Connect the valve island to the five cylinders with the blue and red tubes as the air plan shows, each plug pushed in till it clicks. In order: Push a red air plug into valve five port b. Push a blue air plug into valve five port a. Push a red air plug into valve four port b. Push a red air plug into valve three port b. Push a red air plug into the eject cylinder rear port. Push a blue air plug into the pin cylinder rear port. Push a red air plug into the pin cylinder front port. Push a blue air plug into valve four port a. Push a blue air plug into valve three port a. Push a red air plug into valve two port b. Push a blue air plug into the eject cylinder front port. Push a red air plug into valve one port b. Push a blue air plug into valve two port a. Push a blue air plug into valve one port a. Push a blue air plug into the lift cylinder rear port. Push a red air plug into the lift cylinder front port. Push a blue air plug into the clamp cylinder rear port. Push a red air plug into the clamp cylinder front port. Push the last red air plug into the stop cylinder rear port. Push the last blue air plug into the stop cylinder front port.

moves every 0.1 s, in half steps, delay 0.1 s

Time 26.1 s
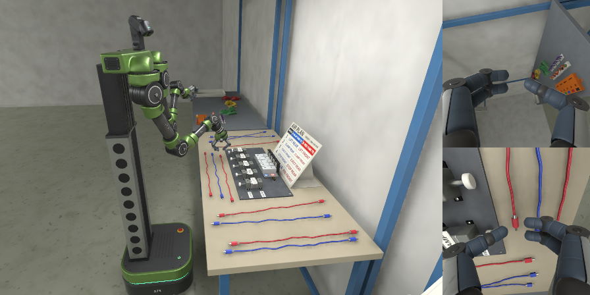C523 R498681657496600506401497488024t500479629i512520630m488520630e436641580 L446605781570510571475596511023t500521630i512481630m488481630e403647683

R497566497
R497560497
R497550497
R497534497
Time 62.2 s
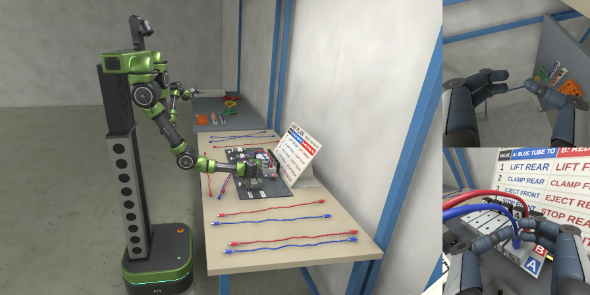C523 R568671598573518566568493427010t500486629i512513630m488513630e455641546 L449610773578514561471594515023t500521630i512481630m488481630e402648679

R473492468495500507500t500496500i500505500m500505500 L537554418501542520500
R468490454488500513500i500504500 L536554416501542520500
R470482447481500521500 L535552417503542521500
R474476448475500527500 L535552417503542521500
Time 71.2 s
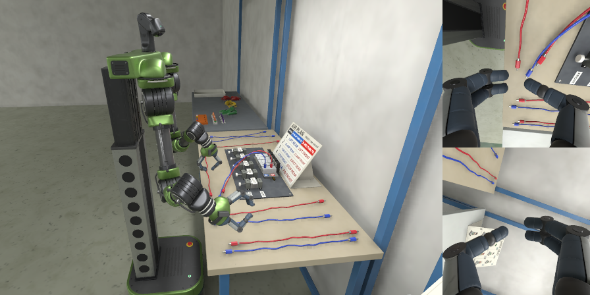C523 R528627422594517530503409542024t500479629i512520631m488520630e447646481 L484663550498600493599503515023t500521630i512481630m488481630e425651613

L500582497500502500500
L500572497
L500554497
L499530498
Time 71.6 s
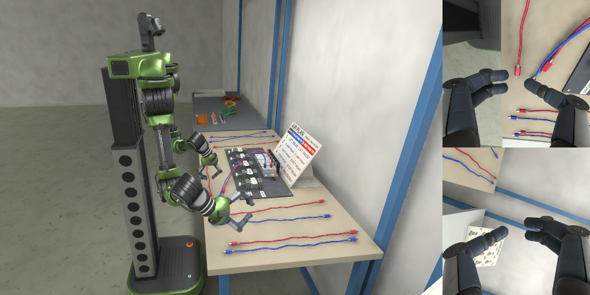C523 R528627422594517530503409542024t500479629i512520631m488520630e447646481 L484677550498600493599503514023t500521630i512481630m488481630e422651617

hold
L498502501
hold
hold
L498522501t500499499
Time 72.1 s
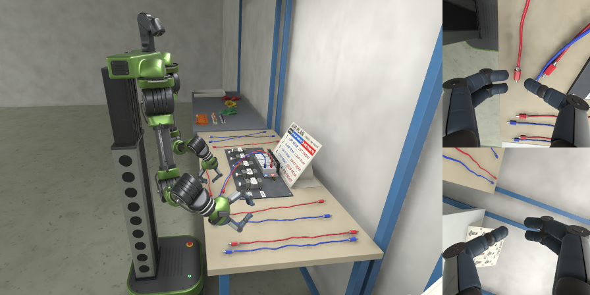C523 R528627422594517530503409542024t500479629i512520631m488520630e447646481 L484681549498600493599503514023t500521630i512481630m488481630e422651618

L498546501t500496498i500502499m500502499
L497564503t500499499i500500501m500500501
L497566503t500497499i500502500m500502500
L497560503t500495498i500504499m500504499
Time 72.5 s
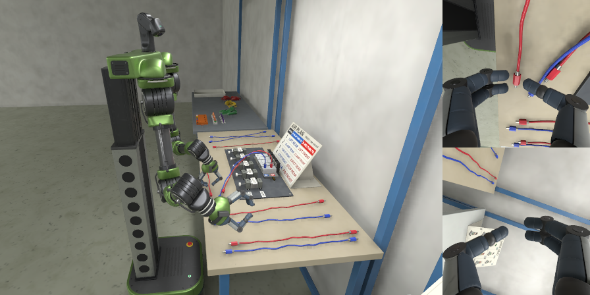C523 R528627422594517530503409542024t500479629i512520631m488520630e447646481 L484687549498600493599503514020t500518628i512481630m488481630e421651620

L498552501t500497501i500505500m500505500
L498534501t500497502
L498520501t500498502i500504501m500504501
Lt500496501i500505501m500505501
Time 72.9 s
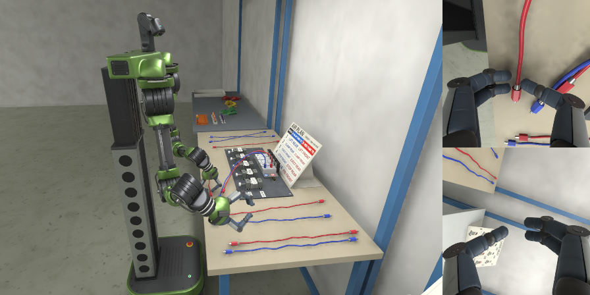C523 R528627422594517530503409542024t500479629i512520631m488520630e447646481 L484697549498600493599503514013t500515629i512485630m488485630e420651621

Lt500496500i500505500m500505500
Lt500496501i500505500m500501500
Lt500496501i500506500
Lt500500501
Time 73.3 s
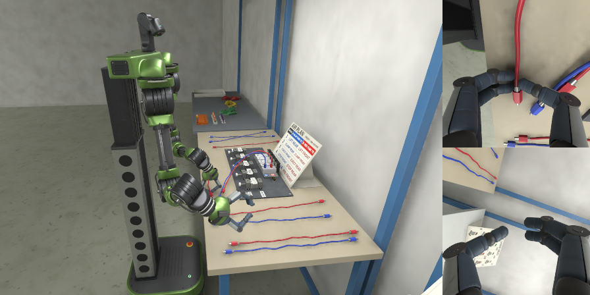C523 R528627422594517530503409542024t500479629i512520631m488520630e447646481 L484698549498600493599503514005t500511629i512490631m488489631e420651621

Lt500501500i500506499m500500499
Lt500498499i500502498m500503498
L497502503t500495497i500504497m500505497
L498492504t500492496i500505496m500507497
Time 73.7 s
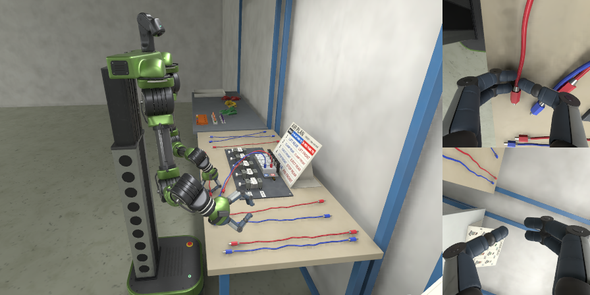C523 R527627422594517530503409542024t500479629i512520631m488520630e447646481 L484698549498600493599503514004t500511629i512493631m488487631e420651621

L498478504t500492496i500506496
L498456501t500493497i500505497m500504498
L497442500t500496498i500504498m500502499
L497454500502500499500
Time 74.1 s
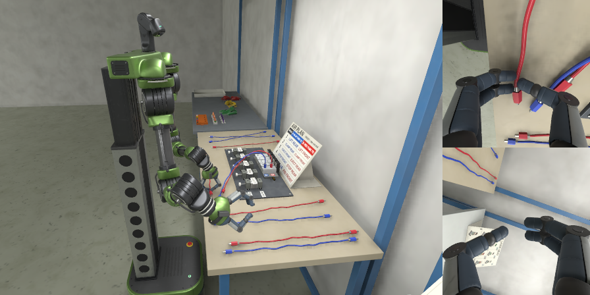C523 R528627422594517530503409542024t500479629i512520631m488520630e447646481 L484694549498600493599503514002t500510629i512492631m488490630e420651621

L498476501t500497498i500504498
Lm500502499
hold
hold
